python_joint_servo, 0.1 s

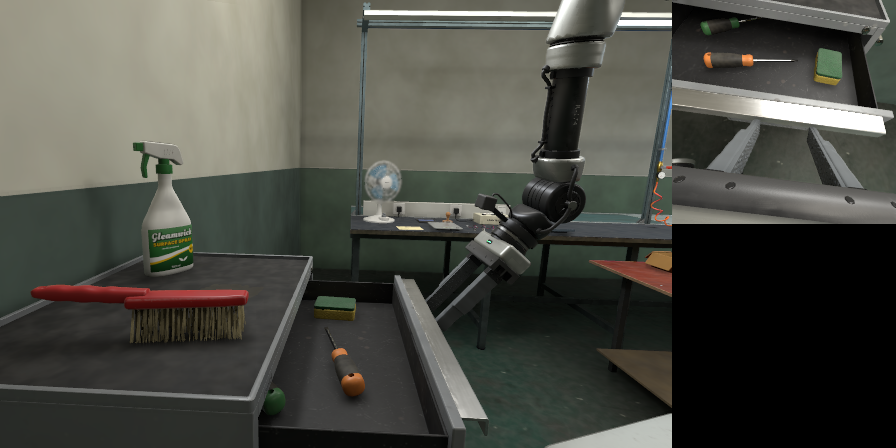R joints -18 55 -9 120 113 44 13, 457 226 52, 22 61 -76, 94 -34 0, 73. Torso joints 192. Camera -71 586 313, 94 -29 -17, -29 -96 2
arm.servo_j([-0.311, 0.952, -0.163, 2.099, 1.974, 0.772, 0.219])
arm.gripper.move(0.073)
torso.move(0.192)

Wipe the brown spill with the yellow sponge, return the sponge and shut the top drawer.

arm.servo_j([-0.371, 0.968, -0.113, 2.009, 2.002, 0.696, 0.298])
